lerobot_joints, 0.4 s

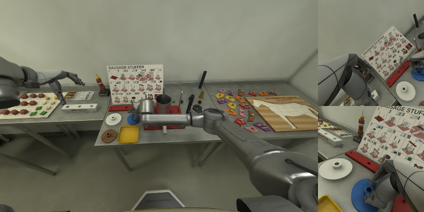R joints 56 19 -77 91 25 -56 86, 622 151 28, -9 33 -94, 97 26 0, 11, tips 15 31 134, 17 68 135, 7 48 68, -11 45 61. L joints 43 105 -46 135 63 -39 51, 556 380 314, 17 -5 -98, -95 25 -17, 104, tips 9 10 133, 25 -112 135, 6 -113 135, -11 -113 131. Torso joints 798. Base. Head -3 46. Camera 136 -1 637, 69 -4 -72, -5 -100 0
{"right_j1.pos": 56.3, "right_j2.pos": 18.7, "right_j3.pos": -76.6, "right_j4.pos": 91.4, "right_j5.pos": 25.0, "right_j6.pos": -56.0, "right_j7.pos": 86.3, "right_grip.pos": 10, "right_thumb_x.pos": 15.4, "right_thumb_y.pos": 31.1, "right_thumb_z.pos": 133.9, "right_index_x.pos": 16.8, "right_index_y.pos": 67.8, "right_index_z.pos": 135.2, "right_middle_x.pos": 7.4, "right_middle_y.pos": 48.2, "right_middle_z.pos": 68.1, "right_ring_x.pos": -10.7, "right_ring_y.pos": 45.3, "right_ring_z.pos": 60.8, "left_j1.pos": 42.8, "left_j2.pos": 105.4, "left_j3.pos": -45.8, "left_j4.pos": 135.4, "left_j5.pos": 63.1, "left_j6.pos": -39.1, "left_j7.pos": 50.7, "left_grip.pos": 100, "left_thumb_x.pos": 8.8, "left_thumb_y.pos": 9.9, "left_thumb_z.pos": 133.1, "left_index_x.pos": 24.9, "left_index_y.pos": -112.4, "left_index_z.pos": 134.9, "left_middle_x.pos": 6.5, "left_middle_y.pos": -112.6, "left_middle_z.pos": 135.3, "left_ring_x.pos": -11.3, "left_ring_y.pos": -113.2, "left_ring_z.pos": 131.3, "t1.pos": 797.8, "forward.pos": 0.0, "left.pos": 0.0, "turn_left.pos": 0.0, "pan.pos": -3.1, "tilt.pos": 46.0}

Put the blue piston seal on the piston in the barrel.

{"right_j1.pos": 58.9, "right_j2.pos": 20.1, "right_j3.pos": -75.8, "right_j4.pos": 94.8, "right_j5.pos": 27.5, "right_j6.pos": -58.6, "right_j7.pos": 87.1, "right_grip.pos": 0, "right_thumb_x.pos": 16.4, "right_thumb_y.pos": 45.0, "right_thumb_z.pos": 130.2, "right_index_x.pos": 18.5, "right_index_y.pos": 55.0, "right_index_z.pos": 131.0, "right_middle_x.pos": 7.4, "right_middle_y.pos": 48.0, "right_middle_z.pos": 68.0, "right_ring_x.pos": -10.7, "right_ring_y.pos": 46.1, "right_ring_z.pos": 60.3, "left_j1.pos": 42.9, "left_j2.pos": 105.4, "left_j3.pos": -45.8, "left_j4.pos": 135.4, "left_j5.pos": 63.2, "left_j6.pos": -39.2, "left_j7.pos": 50.7, "left_grip.pos": 100, "left_thumb_x.pos": 8.8, "left_thumb_y.pos": 9.9, "left_thumb_z.pos": 133.1, "left_index_x.pos": 24.9, "left_index_y.pos": -112.4, "left_index_z.pos": 134.9, "left_middle_x.pos": 6.5, "left_middle_y.pos": -112.6, "left_middle_z.pos": 135.3, "left_ring_x.pos": -11.3, "left_ring_y.pos": -113.2, "left_ring_z.pos": 131.3, "t1.pos": 797.4, "forward.pos": 0.0, "left.pos": -0.1, "turn_left.pos": 0.0, "pan.pos": -3.1, "tilt.pos": 46.0}
